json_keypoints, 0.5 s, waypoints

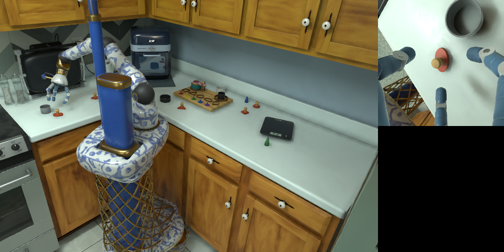R 20 575 85, -49 0 -87, 87 -3 -49, 78, tips 0 -47 147, 40 24 147, -41 24 147. Base. Camera -1049 -700 795, 81 32 -50, 40 -92 4
{"arm": {"points": [79.5, 575.1, 189.8, -22.2, 576.2, 109.5, 62.6, 573.6, 61.3], "thumb": [0.0, -46.8, 146.5], "index": [40.3, 23.6, 146.6], "middle": [-40.6, 23.7, 146.8]}, "base": [0.0, 0.0, 0.000]}

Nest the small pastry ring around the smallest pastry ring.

{"arm": {"points": [42.0, 637.9, 181.8, -62.2, 641.3, 104.9, 21.0, 638.2, 54.0], "thumb": [0.0, -47.0, 146.5], "index": [40.1, 23.2, 146.7], "middle": [-40.2, 22.9, 146.2]}, "base": [0.0, 0.0, 0.001]}
